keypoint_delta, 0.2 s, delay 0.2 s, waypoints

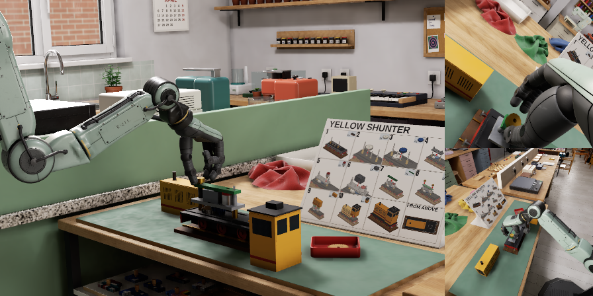R -65 374 1819, 4 100 3, 72 -6 69, 34, tips 19 28 149, 30 80 150, 8 81 150, -13 48 80. Camera 532, -1 17 99, 100 4 0

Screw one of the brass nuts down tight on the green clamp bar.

R493500492512499501486500506t503506499i501500500m500499500r500500500
